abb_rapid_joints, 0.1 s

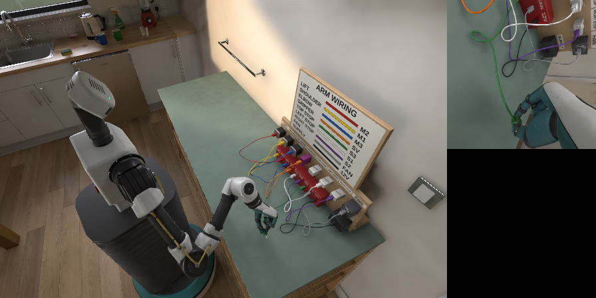R joints 1 40 122 5 -110 17, 338 -471 110, -41 -40 -82, 88 -41 -24, 0, tips 15 36 124, 20 58 126, 6 45 63, -10 42 56, -22 42 51. Torso joints 350. Base. Camera -15 -741 1039, 40 57 -72, 78 -62 -6
MoveAbsJ [1.2,40.5,122.2,4.8,-109.9,17.1], vmax, fine, tool0;
g_MoveTo 0.1;
Set_thumb [15.0,36.3,123.9];
Set_index [20.3,57.7,125.7];
Set_middle [6.4,45.0,62.9];
Set_ring [-10.3,41.7,56.4];
Set_little [-21.8,41.7,51.0];
Set_torso [349.6];
Set_base [0.0,0.0,0.0];

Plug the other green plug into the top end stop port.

MoveAbsJ [-1.7,48.7,127.1,20.9,-105.4,15.2], vmax, fine, tool0;
g_MoveTo 0.0;
Set_thumb [18.6,63.2,111.3];
Set_index [21.0,30.1,111.1];
Set_middle [6.3,45.0,63.1];
Set_ring [-10.4,42.7,55.9];
Set_little [-21.1,41.0,51.5];
